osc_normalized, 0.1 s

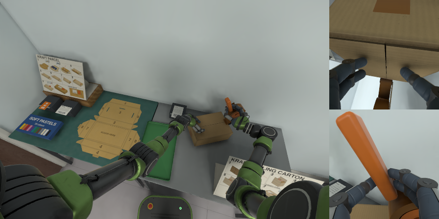R 643 -363 302, 96 27 -11, 28 -94 17, 17, tips 0 -17 145, 12 14 145, -12 21 146. L 613 -218 124, 5 -72 -69, 98 17 -10, 56, tips 0 36 145, 12 -36 146, -12 -38 146. Base. Camera 106 2 993, 59 3 -81, 6 -100 0

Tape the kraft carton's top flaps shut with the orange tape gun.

[-0.014, 0.046, -0.011, -0.055, -0.016, -0.001, 0.97, 0.000, 0.000, 0.000, 0.000, 0.000, 0.000, 0.000, 0.000, 0.000, 0.000, 0.000, 0.000, 0.000, 0.000, 0.000, 0.04, 0.000, 0.000, 0.000, 0.000, 0.000, 0.000, 0.000, 0.000, 0.000, 0.000, 0.000, 0.000]
